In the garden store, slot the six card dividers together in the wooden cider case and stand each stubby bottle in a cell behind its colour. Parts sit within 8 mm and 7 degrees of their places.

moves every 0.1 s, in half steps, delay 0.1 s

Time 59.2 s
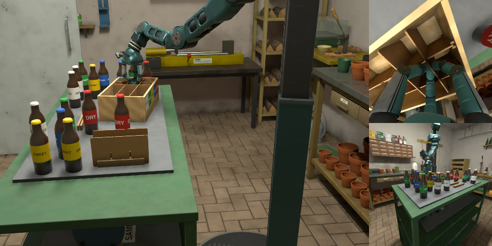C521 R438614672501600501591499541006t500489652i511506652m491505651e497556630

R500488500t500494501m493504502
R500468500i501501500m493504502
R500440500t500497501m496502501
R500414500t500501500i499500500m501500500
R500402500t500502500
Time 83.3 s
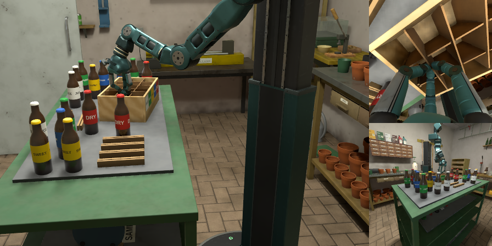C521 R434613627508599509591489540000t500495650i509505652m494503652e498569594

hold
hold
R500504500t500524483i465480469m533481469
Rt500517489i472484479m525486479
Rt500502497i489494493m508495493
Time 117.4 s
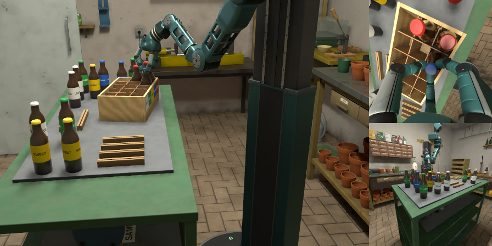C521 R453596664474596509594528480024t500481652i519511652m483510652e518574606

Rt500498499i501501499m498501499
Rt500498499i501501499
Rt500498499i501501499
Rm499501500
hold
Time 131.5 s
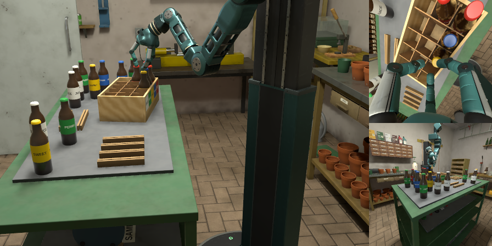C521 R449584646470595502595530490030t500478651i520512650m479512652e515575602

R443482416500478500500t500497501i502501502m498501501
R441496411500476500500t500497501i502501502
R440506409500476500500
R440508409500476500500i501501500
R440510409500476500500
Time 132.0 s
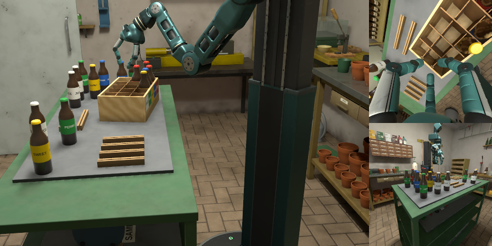C521 R435582623471596496595530510035t500474652i522513652m478513653e506574594

R440510409500476500500
R440510409500478500500
R440510409498478501500
R440510409498478501500
R440510409500478500500t500499500
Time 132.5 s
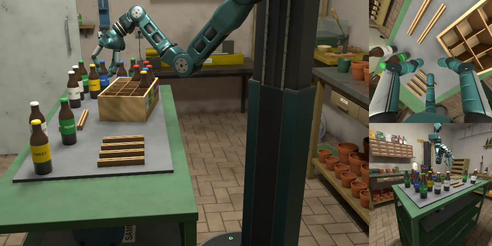C521 R419585599473596490591529529036t500474652i523513652m478513653e498572584

R440510409501478502500
R441510411501480502500
R440510409500480500500
R440510409500480500500
R444510414498482501500
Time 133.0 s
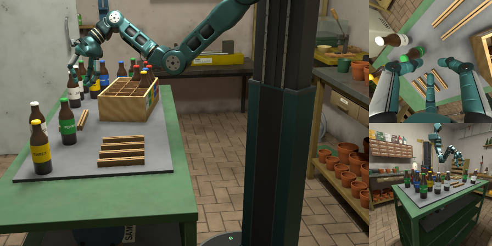C521 R403587575475596486584528547037t500473652i523513652m478513653e488566575

R450508422499486503500
R462506443499490503500
R477502464501494502500
R490500483500496500500
hold
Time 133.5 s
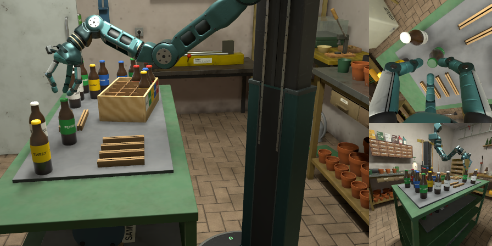C521 R393589559476596483578529555037t500473652i523513652m478513653e482561569

hold
hold
hold
hold
R499502503
hold
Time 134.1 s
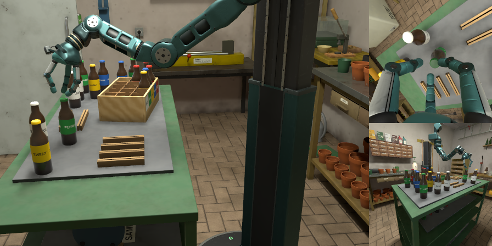C521 R393589558477596483578529555037t500473652i523513652m478513653e482561569

hold
hold
R502514499
R502530499501500502500
R502540499
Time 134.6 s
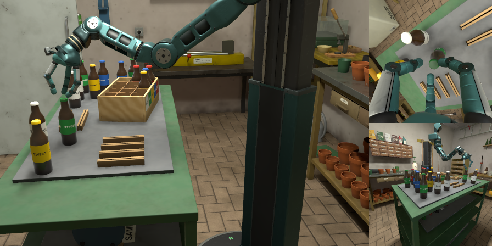C521 R393592559476596483578529555037t500473652i523513652m478513653e483562569

R500536500t500502500i498499500m503499500
R500524500t500507500i493496500m504497500
Rt500511501i491495501m505497500
Rt500504500i496498500m505497500
Rt500505500i500500499m505497500
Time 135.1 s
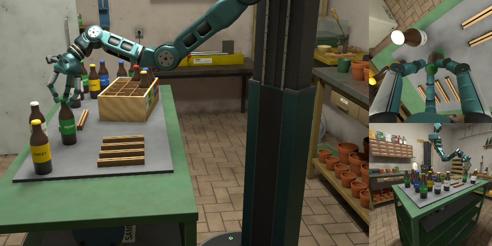C521 R393598559476596483578529555024t500481653i518510653m481511653e484563569

Rt500507496i489494494m510494495
R499500498t500514493i480488489m518489489
Rt500515492i478487488m520489488
Rt500513493i480488489
Rt500513493
R501496497i480488488
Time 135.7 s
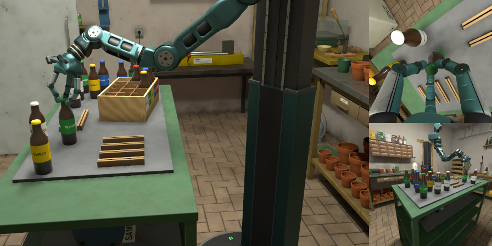C521 R393598559476596483578529555021t500483651i517510652m483510652e484563569

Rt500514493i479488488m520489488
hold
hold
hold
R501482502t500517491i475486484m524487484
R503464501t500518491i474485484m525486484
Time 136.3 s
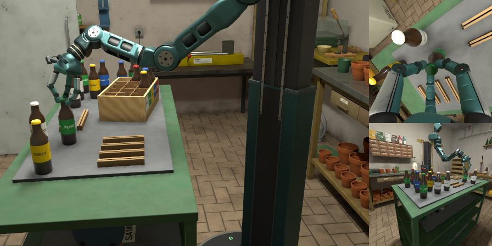C521 R393598558476596483578529556021t500483651i517510652m483510652e484563569

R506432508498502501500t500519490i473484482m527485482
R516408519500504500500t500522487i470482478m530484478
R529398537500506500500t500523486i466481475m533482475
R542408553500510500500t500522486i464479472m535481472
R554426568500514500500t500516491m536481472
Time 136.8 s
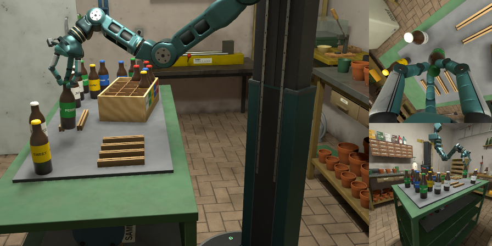C521 R396578564475595484580530553016t500491648i517510652m483510652e482560573

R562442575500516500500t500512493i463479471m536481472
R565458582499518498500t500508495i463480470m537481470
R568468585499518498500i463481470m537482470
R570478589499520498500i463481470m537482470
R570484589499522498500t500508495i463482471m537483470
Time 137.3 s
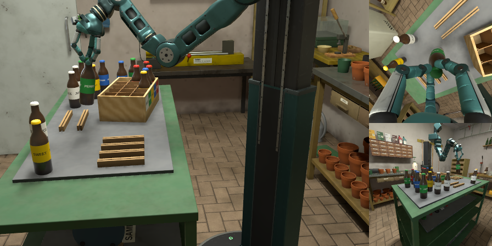C521 R412566585473595488587530539012t500495646i516509652m484509652e488564584

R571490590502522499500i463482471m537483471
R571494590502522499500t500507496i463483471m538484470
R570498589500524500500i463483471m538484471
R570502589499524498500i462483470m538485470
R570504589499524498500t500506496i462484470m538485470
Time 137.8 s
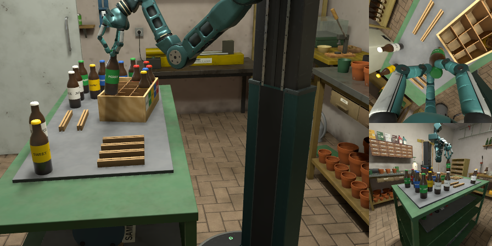C521 R430565609470595493593530520008t500497646i515508651m485509651e499568595

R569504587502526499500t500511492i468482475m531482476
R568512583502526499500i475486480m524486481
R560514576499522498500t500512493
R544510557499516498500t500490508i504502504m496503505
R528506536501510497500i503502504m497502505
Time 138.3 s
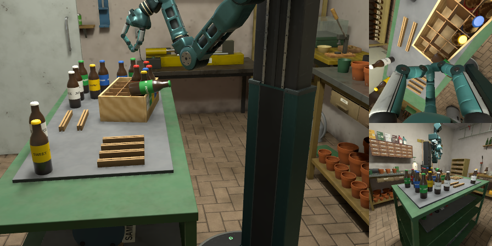C521 R447567631470595500595530500000t500497644i507504648m493504648e509571603

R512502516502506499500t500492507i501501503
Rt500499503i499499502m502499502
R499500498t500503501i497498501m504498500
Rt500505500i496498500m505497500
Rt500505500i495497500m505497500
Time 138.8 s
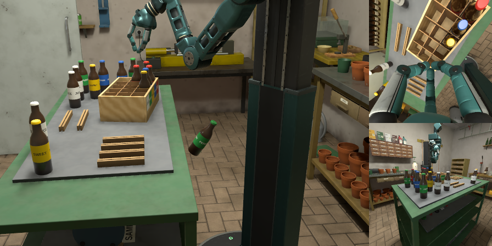C521 R450568634470596501595530496002t500491653i508505653m492505653e510571603

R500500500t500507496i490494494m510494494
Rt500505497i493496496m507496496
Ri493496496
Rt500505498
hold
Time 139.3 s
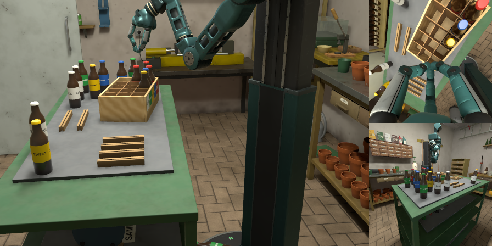C521 R450568634470596501595530496000t500492652i507504653m494504653e510571603

hold
R502502499t500505498i494496497
R509510496500502500500t500499500i499500499m501500499
R521522492500506500500t500479502i517510502m482510502
R540542486499510498500t500465501i532518501m468518501
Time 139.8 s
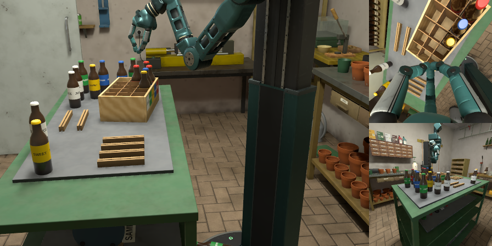C521 R451569634470596502595530495001t500491653i507504653m493504653e512573602

R557560480500514496500t500458499i537521499m463521499
R568572479500518496500t500472498i527516498m473515498
R574578479500520496500
R574580479500520496500
R574580479499520494500
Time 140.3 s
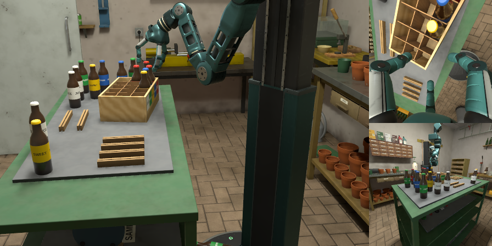C521 R467587629474596506594527481090t500446653i546526653m454526653e528587586

R573578477499522494500
R573578477499522494500
R575578476498520492500
R575578476498520492500
R571578473498522492500
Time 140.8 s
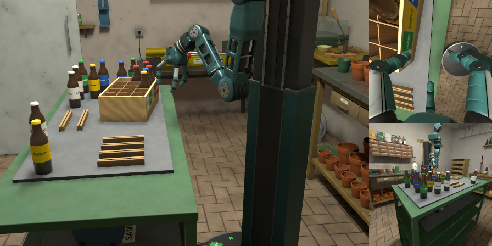C521 R487608623481598509591521463092t500445653i547527653m453527653e546594565

R571578471499520489500
R568582470499520489500
R566584471498520490500
R563586470498518490500
R559586470496516491500
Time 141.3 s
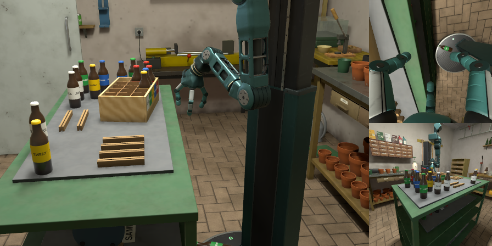C521 R506629616491599510583513446092t500445653i547527653m453527653e558592544

R554588468496514491500
R551592467496514491500
R546594467496514491500
R545596468494514492500
R541598470492514493500
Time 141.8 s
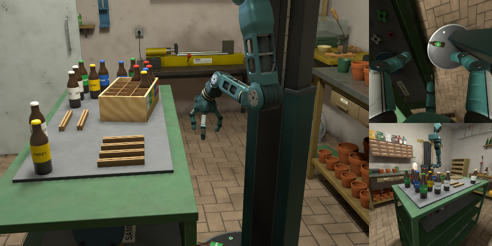C521 R520653607500600506576504435092t500445653i547527653m453527653e562588533

R537598471493514494500
R535594475493512494500
R532586478493512494500
R522564485496510495500
R513540490498506496500
